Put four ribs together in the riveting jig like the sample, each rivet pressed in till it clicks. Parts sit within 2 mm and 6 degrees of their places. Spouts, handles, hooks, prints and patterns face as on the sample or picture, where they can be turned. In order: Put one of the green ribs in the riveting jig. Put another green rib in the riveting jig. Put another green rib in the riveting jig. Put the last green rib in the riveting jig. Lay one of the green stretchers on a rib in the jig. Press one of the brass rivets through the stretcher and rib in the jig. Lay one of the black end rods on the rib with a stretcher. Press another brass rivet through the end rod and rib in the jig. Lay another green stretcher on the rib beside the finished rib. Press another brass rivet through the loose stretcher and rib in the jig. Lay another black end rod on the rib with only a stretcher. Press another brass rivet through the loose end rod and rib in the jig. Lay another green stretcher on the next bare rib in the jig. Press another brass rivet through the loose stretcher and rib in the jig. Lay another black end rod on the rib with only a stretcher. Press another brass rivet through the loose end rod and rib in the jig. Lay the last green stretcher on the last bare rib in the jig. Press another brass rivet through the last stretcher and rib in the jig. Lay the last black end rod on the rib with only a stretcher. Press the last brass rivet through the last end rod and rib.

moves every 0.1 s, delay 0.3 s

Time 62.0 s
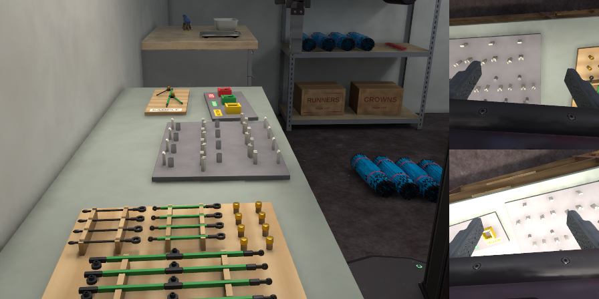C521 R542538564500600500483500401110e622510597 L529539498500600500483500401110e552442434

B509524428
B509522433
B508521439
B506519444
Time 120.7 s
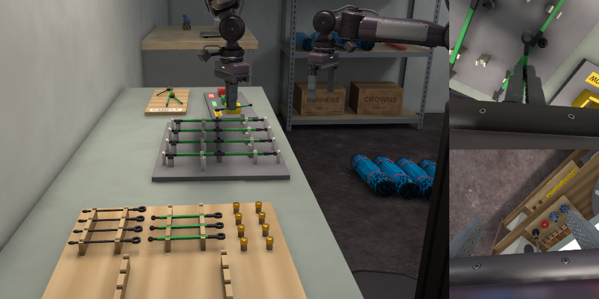C521 R570589603500600500438500421110e654540568 L501591568500600499457501590004e499495501

L501503499
L500501499
hold
hold
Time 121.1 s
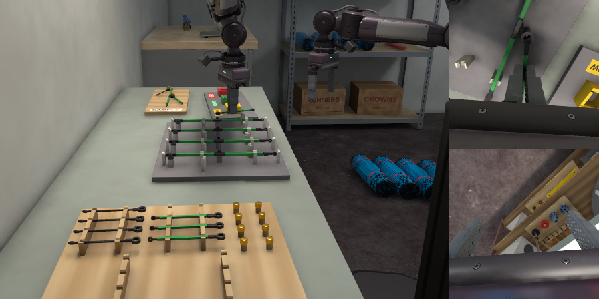C521 R570589603500600500438500421110e654540568 L502594571500600500462500593004e500496503

hold
L501501499
L501503499
L501504499
L500505499
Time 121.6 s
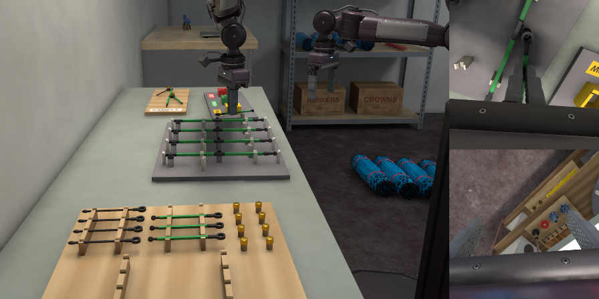C521 R570589603500600500438500421110e654540568 L502595571500600500462500593004e500496503

L500504499
hold
L501500500
hold
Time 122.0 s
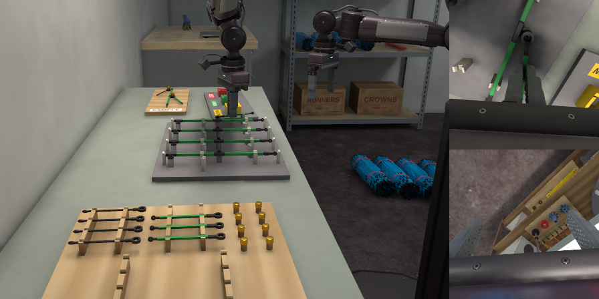C521 R570589603500600500438500421110e654540568 L501597570500600500462500593004e501497503

hold
L501500500500500500510
hold
hold
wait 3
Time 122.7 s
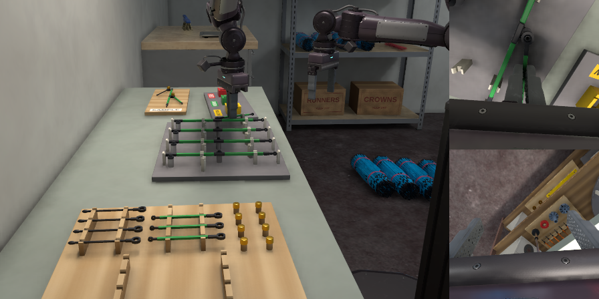C521 R570589603500600500438500421110e654540568 L502597570500600500462500593013e501497503

L501497499
L501493499
L500487499
L501482499
L501482492500498500510
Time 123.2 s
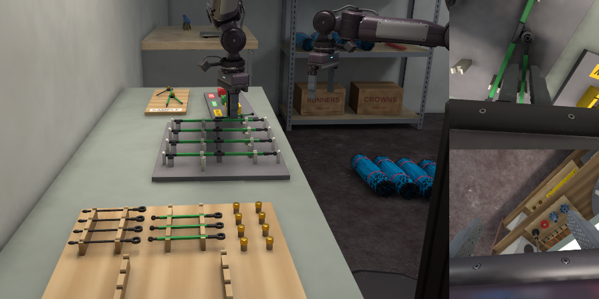C521 R570589603500600500438500421110e654540568 L502597570500600500462500593014e501497503

L501486482500496500500
L501491468500494500500
L501496453500491500500
L500499444500488500500e496493449
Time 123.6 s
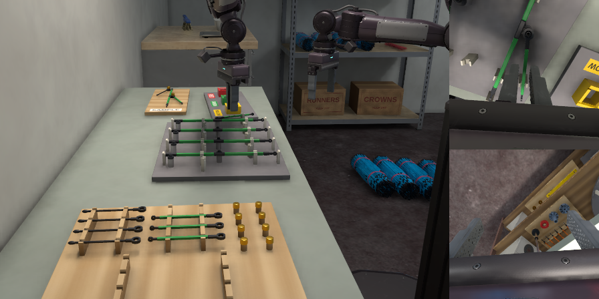C521 R570589603500600500438500421110e654540568 L502590568500600500460500592014e498494498

L501500440500487500500
L501499439500487500500
L501499439500488500500
L501500440500488500500
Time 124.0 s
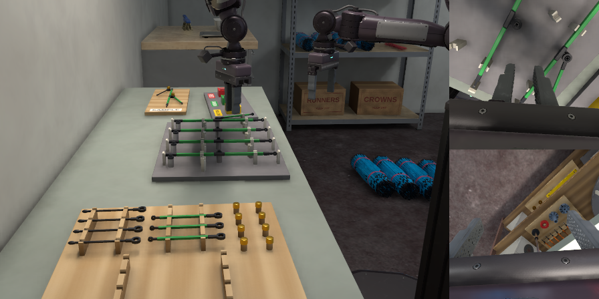C521 R570589603500600500438500421110e654540568 L502588547499600500447500585024e497491475

L502500440500487500500
L502499440500487500500
L501499439500488500500
L501500439500488500500
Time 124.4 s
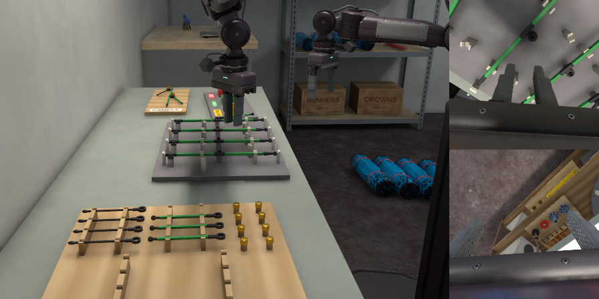C521 R570589603500600500438500421110e653540568 L502588520499600500431499573024e504485450

L502500440500487500500
L501499440500487500500
L501499440500487500500
L502499440500488500500
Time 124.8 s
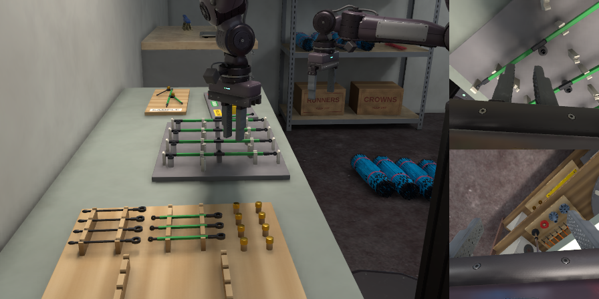C521 R570589603500600500438500421110e653540568 L502589493499600500419499558024e516473432

L501499439500488500500e527477483
L501500440500487500500
L501501443500488500500
L502503450499490500500
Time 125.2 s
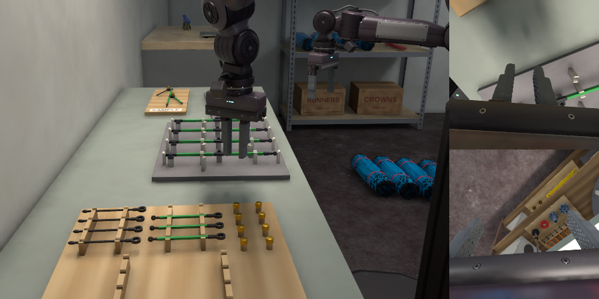C521 R570589603500600500438500421110e653540568 L503588466499600500409499541024e528460422

L501507464500492500500
L501510478500495500500
L501510491
L501508498
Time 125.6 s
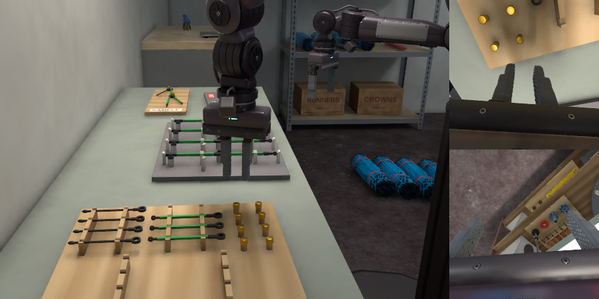C521 R570589603500600500438500421110e653540568 L503590442500600500403500525024e534455420

L501505500
hold
hold
hold
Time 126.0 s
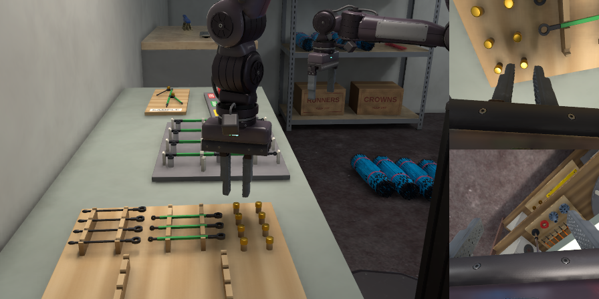C521 R570589603500600500438500421110e653540568 L503594438500600500402500522024e532457421

L501502500
L501505500
L501508501
L501510501
L502508500
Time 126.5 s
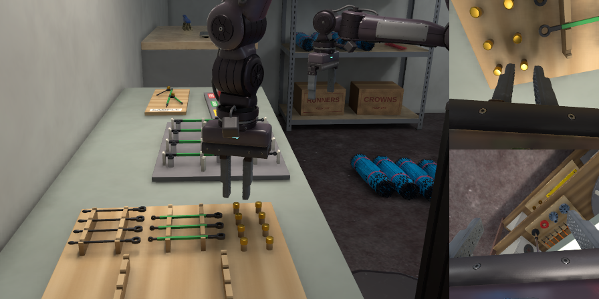C521 R570589603500600500438500421110e653540568 L503595438500600500402500522024e531458421

L502504500
L501501500
hold
hold
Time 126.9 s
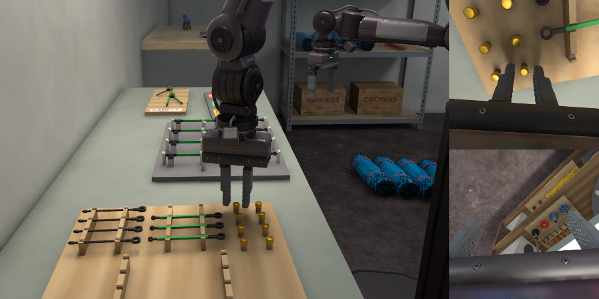C521 R570589603500600500438500421110e653540568 L503599438500600500402500522024e528460422

L501499500500500500476
hold
hold
hold
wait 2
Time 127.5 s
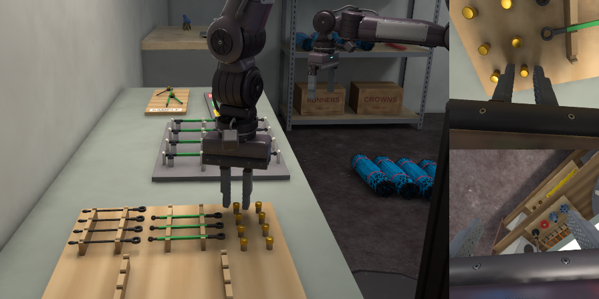C521 R570589603500600500438500421110e653540568 L503600438500600500402500522021e528460422

hold
hold
L501494500
L501488500
L501481501
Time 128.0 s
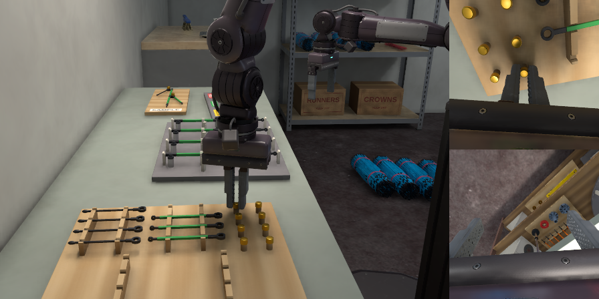C521 R570589603500600500438500421110e653540568 L503599438500600500402500522009e528460422

L502476503500499500500
L501479511500497500500
L499486523500495500500
L497493539500492500500
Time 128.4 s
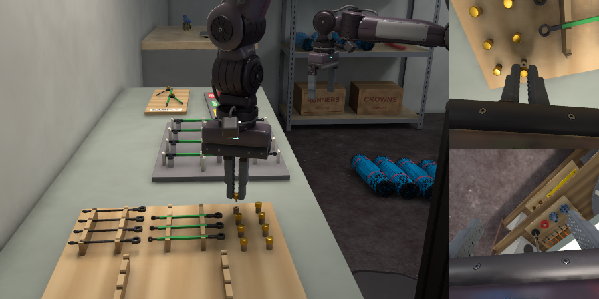C521 R570589603500600500438500421110e653540568 L503592439500600500402500521009e533455420

L496498550500490500500
L496499556500488500500
L497499559500487500500
L497499559500487500500
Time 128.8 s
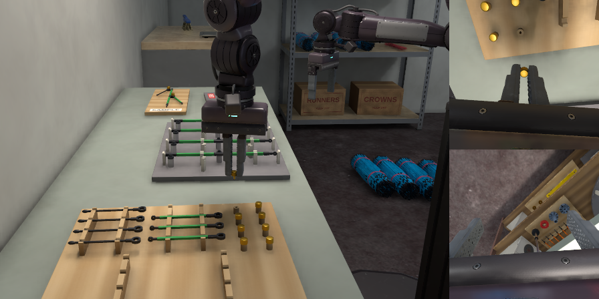C521 R570589603500600500438500421110e653540568 L501588454500600500401500510009e531458421

L496499559500488500500
L497500559500488500500
L496500559500487500500
L496499558500487500500e471525537
